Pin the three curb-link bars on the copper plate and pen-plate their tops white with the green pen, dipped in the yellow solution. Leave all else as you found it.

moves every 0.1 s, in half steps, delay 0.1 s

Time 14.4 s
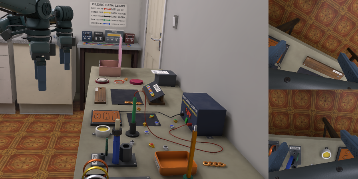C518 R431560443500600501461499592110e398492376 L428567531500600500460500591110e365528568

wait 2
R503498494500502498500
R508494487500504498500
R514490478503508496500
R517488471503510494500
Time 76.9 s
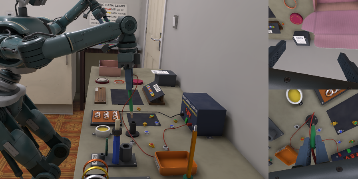C518 R499570474513599498520500598011e426539450 L461537681559580491518497598110e375543703

hold
hold
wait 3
R500500502
hold
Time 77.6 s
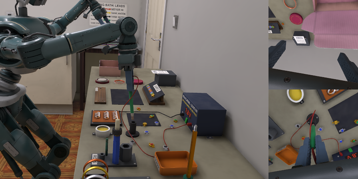C518 R500571473513599497520500598011e425539450 L461537681559580491518497598110e375543703

hold
hold
R507514497498500498500
R511530494
R509538496
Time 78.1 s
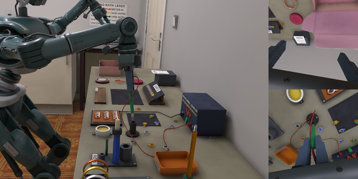C518 R500572473514599497520500598011e426540450 L461537681559580491518497598110e375543703

R507534497
R504526499
R506520499
R509516497500500502500e507496505
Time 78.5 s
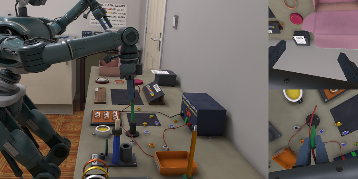C518 R501579473513599497520500598011e426542450 L461537681559580491518497598110e375543703

R511514498501500508500
R513512498502500511500
R511512498502500511500
R507506497501500506500
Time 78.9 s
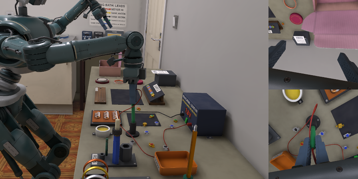C518 R503583472506600498520501598011e429542453 L461537681559580491518497598110e375542703

hold
hold
R502500500500500498523
R502500500
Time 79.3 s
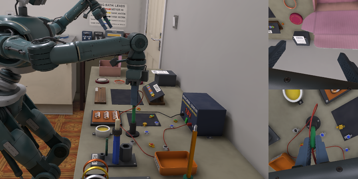C518 R504583472503600499520500598011e431542454 L461537681559580491518497598110e375542703

hold
hold
hold
hold
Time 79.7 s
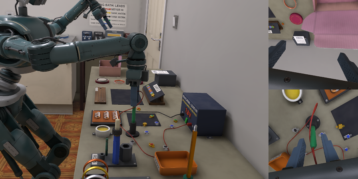C518 R504583472504600499520500598034e431542454 L461537681559580491518497598110e375542703

R500496500
R500478500
R498456500
R487434502499500496500
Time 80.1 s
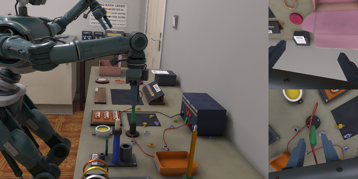C518 R504581472504600499520500598034e431541454 L461537681559580491518497598110e375542703

R472424507497500491540
R449434511497500485540
R435454513498500479540
R441470510497500481534
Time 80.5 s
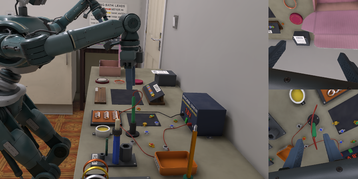C518 R498567473511599497520501598046e426537450 L461537681559580491518497598110e375542703

R458480509498500487500
R479492506
R493498503500500498500
hold
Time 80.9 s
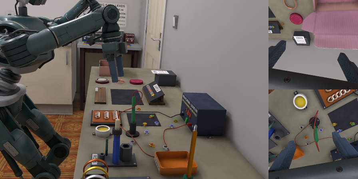C518 R488562475521598495520500598080e417537444 L461537681559580491518497598110e375542703

hold
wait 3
R500500498
hold
hold
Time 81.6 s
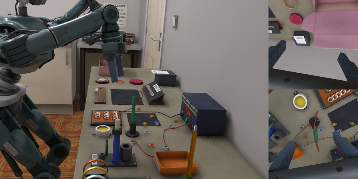C518 R488562475521598495520500598080e416537444 L461537681559580491518497598110e375542703

hold
hold
hold
hold
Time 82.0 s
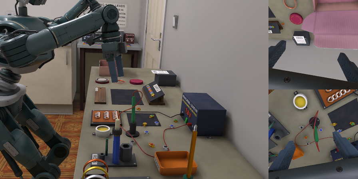C518 R488562475521598495520500598080e416537444 L461537681559580491518497598110e375542703

hold
hold
hold
hold
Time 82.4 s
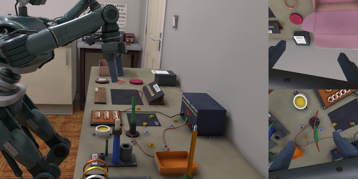C518 R488562475521598495520500598080e416537444 L461537681559580491518497598110e375542703

done
